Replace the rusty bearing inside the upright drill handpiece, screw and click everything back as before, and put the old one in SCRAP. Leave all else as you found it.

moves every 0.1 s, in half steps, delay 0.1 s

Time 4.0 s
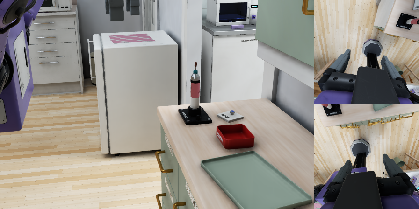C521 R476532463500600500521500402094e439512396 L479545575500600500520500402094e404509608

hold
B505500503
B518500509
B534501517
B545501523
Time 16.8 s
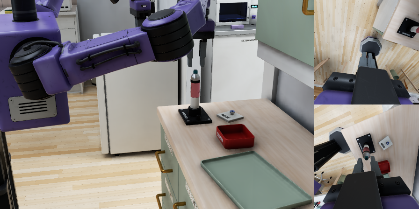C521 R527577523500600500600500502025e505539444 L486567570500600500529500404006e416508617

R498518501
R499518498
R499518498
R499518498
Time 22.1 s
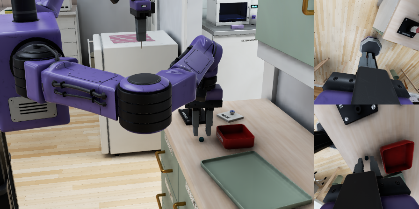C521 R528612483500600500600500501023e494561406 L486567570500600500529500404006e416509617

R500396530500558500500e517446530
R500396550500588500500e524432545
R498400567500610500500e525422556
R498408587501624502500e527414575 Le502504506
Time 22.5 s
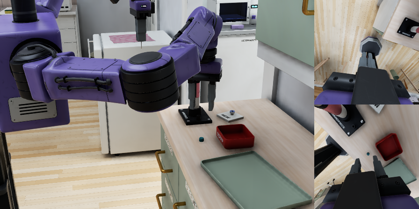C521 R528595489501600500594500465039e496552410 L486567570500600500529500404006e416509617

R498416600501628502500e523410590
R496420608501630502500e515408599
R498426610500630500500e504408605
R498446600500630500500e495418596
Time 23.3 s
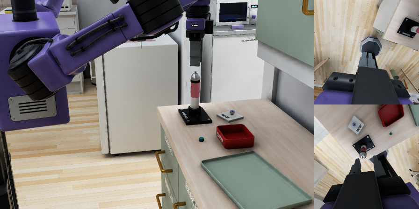C521 R527575520500600499472499404039e499525440 L485567570500600500529500404006e417509617

R501560514502530499500e509516508
R500556503
R500542500
R500524500
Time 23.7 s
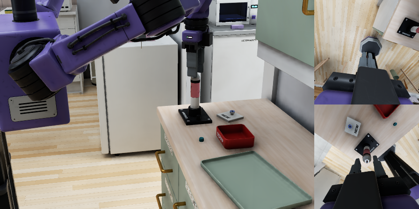C521 R527585523500600500454500411039e500526444 L486567570500600500529500404006e417509617

R500512500501500502461
hold
R500500500500500500500
R500500500
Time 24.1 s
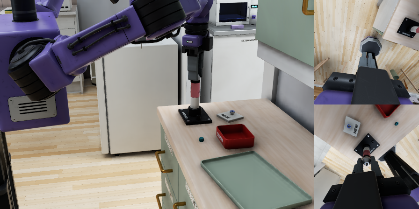C521 R527587523500600500454500411026e500527443 L486567570500600500529500404006e417509617

L500500500
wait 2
R500500500500450500500e509518496
R500500500500402500500
R500500500500364500500e520548493
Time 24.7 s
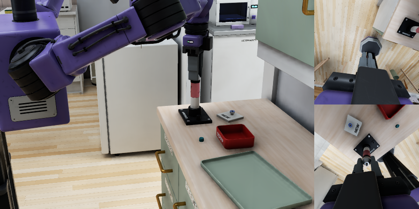C521 R527587523500600500467500405026e500527443 L485567570500600500529500404006e416509617

R500500500500354500500
R500500500500352500500e519556496
R500500500500352500500
R501500502500352500500e517556502
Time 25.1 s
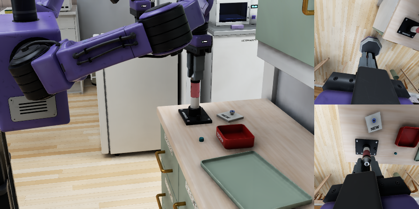C521 R527587523500600500550500414026e504535442 L486567570500600500529500404006e416509617

R501498502500352500500
R501498502500352500500e513556508
R501498502500352500500
R500498500500350500500e510560510
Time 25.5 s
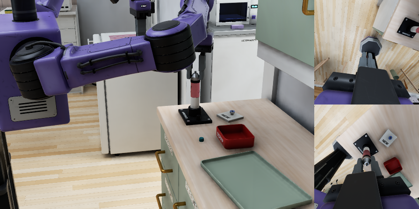C521 R527587523500600500599500485026e506544443 L486567570500600500529500404006e417509617

R500498500500350500500
R500498500500352500500e506556515
R498498501500352500500
R500498500500352500500e503540510
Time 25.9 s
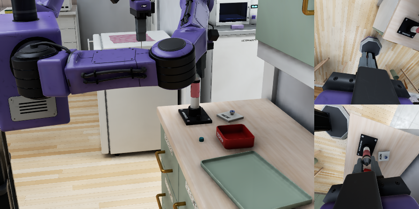C521 R527587523500600499574500567026e507554444 L486567570500600500529500404006e416509617

R498498501501352502500e502522506
R498498501501352502500e502508503
R500498500500352500500e501502502
R500498500500350500500e500498497
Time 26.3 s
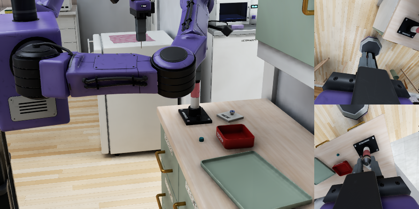C521 R527587523500600500495500600026e508559446 L486567570500600500529500404006e417509617

R500498500500350500500e502500499
R500498500500350500500e502498499
R500498500500352500500e500500497
R500498500500352500500e502500499
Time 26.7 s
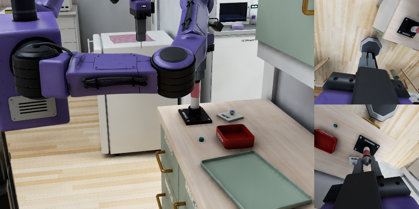C521 R527587523500600500419500558026e508559446 L486567570500600500529500404006e417509617

R500498500500360500500
R500498500500400500500
R500498500500448500500
hold
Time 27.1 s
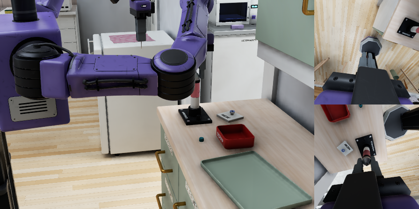C521 R527587523500600500401500489026e508560446 L486567570500600500529500404006e416509617

hold
hold
R500498500500548500510
R500498500500594500508
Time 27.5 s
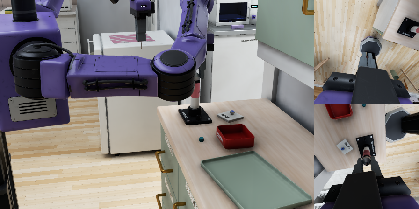C521 R527587523500600500401500486027e508561447 L486567570500600500529500404006e416509617

R500500500500630500500e498454484
R500500500500640500500
R500500500500642500500
R500500500502642499500e493450488
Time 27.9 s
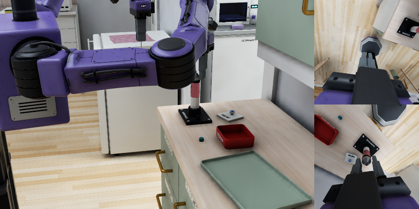C521 R527586523500600500418500557034e508554445 L486567570500600500529500404006e417509617

R499500498502642499500
R499500498502642499500e491456492
R500498500501644502500
R500498500501644502500e488454497
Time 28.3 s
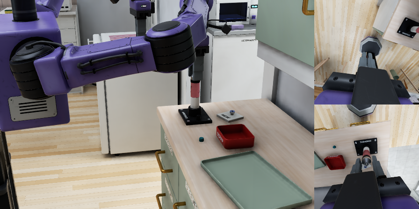C521 R527587523501600500489500599034e506545443 L486567570500600500529500404006e417509617

R500498500501644502500
R500500500500642500500e486452501
R500498500500642500500
R500500500500642500500e483452508
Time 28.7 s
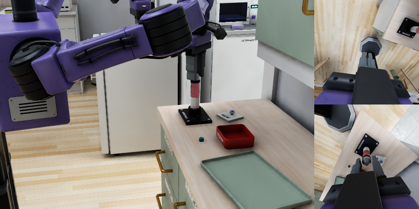C521 R527587523500600500568500573034e504536442 L486567570500600500529500404006e416509617

R500500500500642500500
R500500500500642500500e479454508
R500498500500642500500
R499498498501642502500e477454512
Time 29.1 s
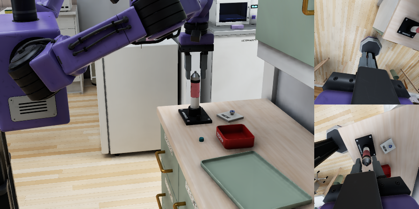C521 R527587523500600500600500497034e500527443 L486567570500600500529500404006e417509617

R499498498501644502500
R500500500500644500500e472454516
R500500500500642500500
R500500500500638500500e470456523
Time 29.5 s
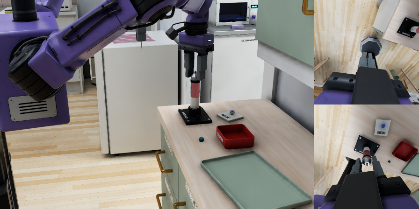C521 R527587523500600500563500422034e496519446 L486567570500600500529500404006e417509617

R500498500500618500500
R500498500500592500466
R500498500500556500500
hold
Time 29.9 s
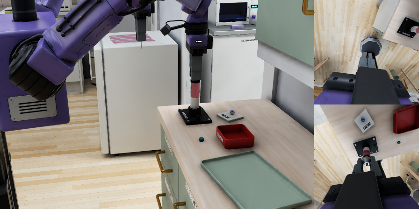C521 R527587523500600500501500400026e491512450 L485567570500600500529500404006e417509617

hold
R500498500502494499500
R500498500502450499500e516520485
R500498500500402500500
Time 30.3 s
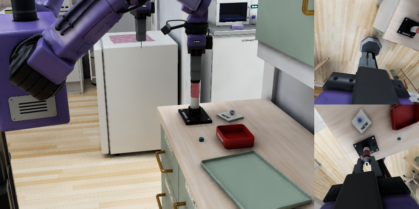C521 R527587523500600500496500400026e490511451 L486567570500600500529500404006e417509617

R500498500500368500500e536548471
R500498500500354500500
R500498500500352500500e536554475
R500498500500350500500
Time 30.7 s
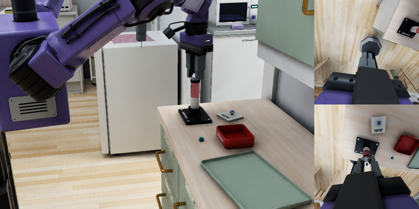C521 R527587523500600500566500425026e495517447 L486567570500600500529500404006e416509617

R500498500500350500500e530554483
R500498500500350500500
R500498500500352500500e526556488
R498498501501352502500
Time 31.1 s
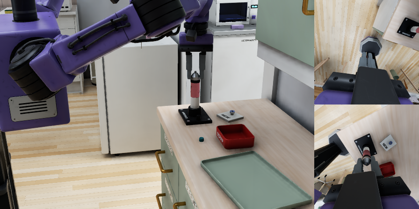C521 R527586523500600500600500505026e500526444 L486567570500600500529500404006e416509617

R498498501501352502500e521552494
R500498500500350500500
R500498500500350500500e517554500
R500498500500350500500
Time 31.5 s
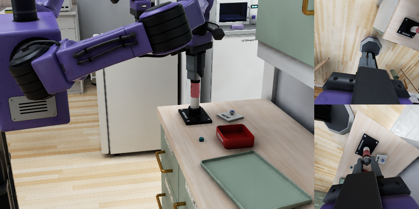C521 R527586523500600500558500581026e503535442 L486567570500600500529500404006e417509617

R500498500500350500500e515556504
R500498500500350500500
R500498500500352500500e512556509
R500498500500352500500
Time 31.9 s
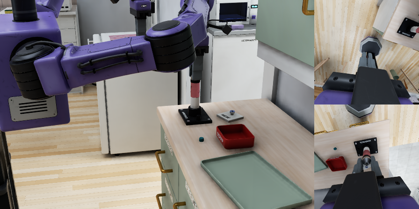C521 R527586523500600500473500596026e506544443 L486567570500600500529500404006e416509617

R500498500500350500500
R500498500502350499500e506552511
R500498500502350499500e505558514
R500498500500360500500
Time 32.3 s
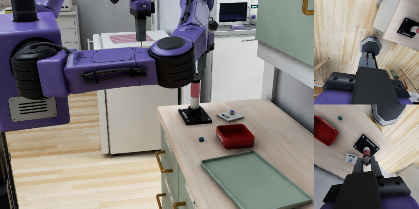C521 R527586523500600500408500539026e507553444 L486567570500600500529500404006e416509617

R500498500500400500500
hold
hold
R500498500500496500500
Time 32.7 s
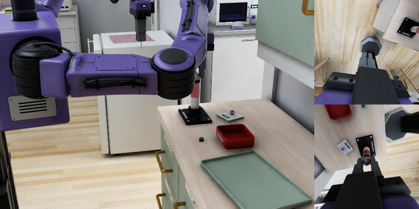C521 R527586523500600500401500485026e508560446 L485567570500600500529500404006e417509617

hold
hold
R500500500
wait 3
R500500500500548500510
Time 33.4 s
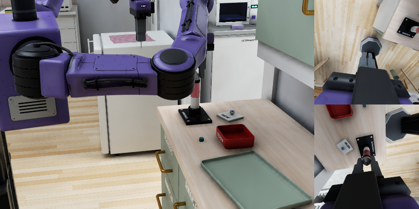C521 R527586523500600500401500484026e508560446 L485567570500600500529500404006e417509617

R500498500500596500508e499466488
R500498500500632500500
R498498501501640502500
R498500501502642499500e495452486
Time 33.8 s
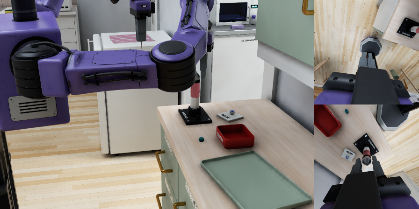C521 R527586523500600500407500538034e508555445 L486567570500600500529500404006e417509617

R500500500502642499500
R500500500500644500500
R500498500501644502500e490448493
R499498498501644502500
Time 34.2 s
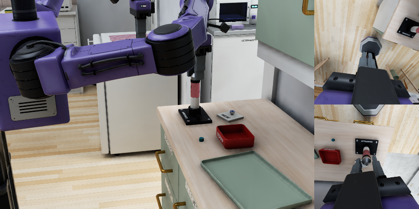C521 R527586523500600500468500595034e506546443 L486567570500600500529500404006e417509617

R499500498500642500500e489456498
R499500498500642500500
R500500500500642500500e486454501
R500498500500642500500
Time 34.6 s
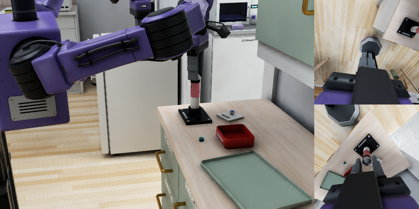C521 R527586523500600500551500586034e504538442 L486567570500600500529500404006e417509617

R500500500500642500500e482452506
R500500500500642500500
R498500501501644502500e479454508
R500498500500644500500
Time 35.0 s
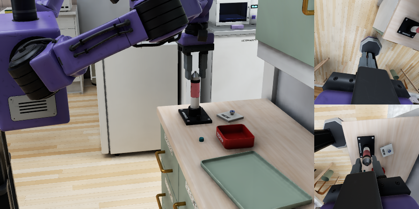C521 R527587523500600500598500518034e501529443 L486567570500600500529500404006e417509617

R500498500500642500500e477454512
R500498500500642500500
R500500500500642500500e472456516
R500500500500642500500
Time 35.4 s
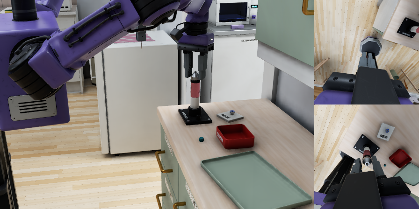C521 R527586523500600500578500438034e497520445 L486567570500600500529500404006e417509617

R500500500500638500500e468456521
R500498500502620499500
R500500500502592499466
R499500498500556500500
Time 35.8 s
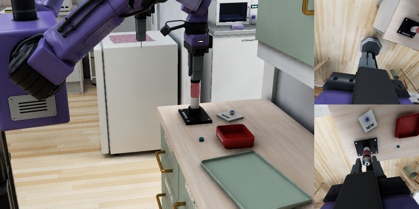C521 R527586523500600500511500401031e492513449 L486567570500600500529500404006e417509617

hold
hold
R500500500500492500500
R498500501500450500500e518520487
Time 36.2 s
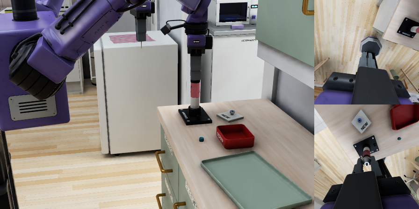C521 R527586523500600500494500400026e489510451 L486567570500600500529500404006e417509617

R498500501500402500500
R498500501500368500500e537548472
R498500501500354500500
R498500501500350500500e535556476
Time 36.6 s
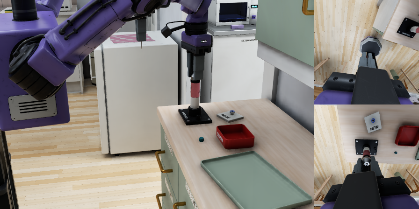C521 R527586523501600500548500412026e493514448 L486567569500600500529500404006e417509617

R498500501500350500500
R498500501500350500500e531556484
R498498501500350500500
R498498501500350500500e527556490
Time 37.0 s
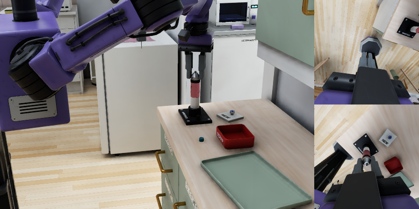C521 R527586523500600500598500482026e498523444 L486567570500600500529500404006e417509617

R498498501500350500500
R498498501500350500500e522556493
R498498501500350500500
R498498501500350500500e519556498
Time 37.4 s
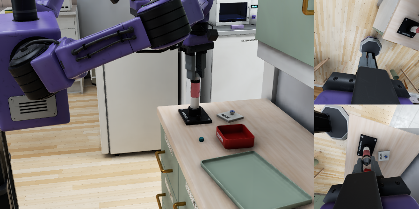C521 R527586523500600500575500566026e503532442 L486567570500600500529500404006e417509617

R498498501500350500500
R498498501500350500500e514554502
R498498501500350500500
R498498501500350500500e512556509
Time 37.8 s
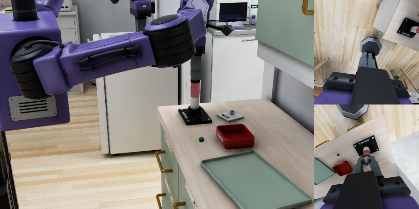C521 R527586523500600500495500600026e505541442 L486567570500600500529500404006e417509617

R498498501500350500500
R498498501500350500500e508554511
R498498501500350500500
R498498501500352500500e505556516
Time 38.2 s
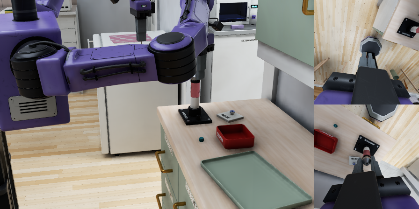C521 R527586523500600500419500558026e507550444 L486567570500600500529500404006e417509617

R498498501500360500500
R500498500500400500500
hold
hold
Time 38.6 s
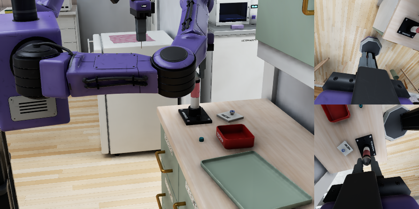C521 R527586523500600500401500488026e508559446 L486567570500600500529500404006e417509617

hold
hold
R500498500500546500510
R500498500500594500508e499470488
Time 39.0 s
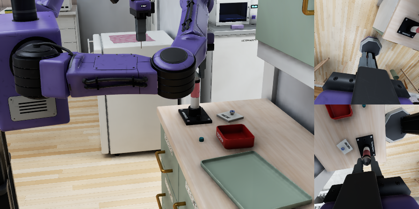C521 R527586523500600500401500486026e508559446 L486567570500600500529500404006e417509617

R500498500502630499500
R497500500502640499500
R499502498500642500500e495454486
R499500498501644502500
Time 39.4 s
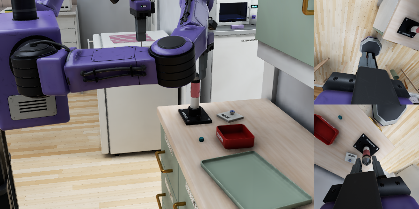C521 R527586523501600500417501556034e507553444 L486567570500600500529500404006e417508617

R500500500501644502500
R500498500500642500500e490450493
R500500500500642500500
R500500500500642500500e488454497
